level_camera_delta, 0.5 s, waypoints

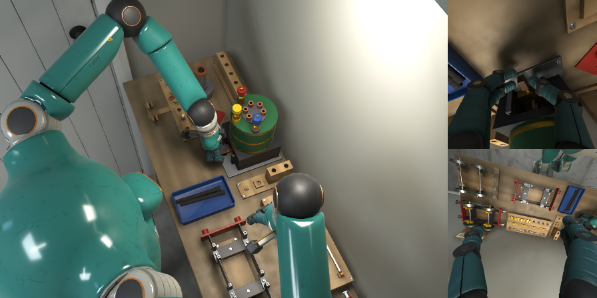R 124 873 274, 1 100 0, -61 1 80, 126, tips 0 -75 146, 12 74 147, -12 74 147. L 8 1244 681, 20 98 5, 9 -7 99, 20, tips 0 19 145, 12 -18 147, -12 -18 147. Base. Camera 1277, 2 87 48, 100 -2 0

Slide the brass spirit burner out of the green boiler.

R500500500i500500500m500500500 L501508501500500500491t500495500i500505500m500505500
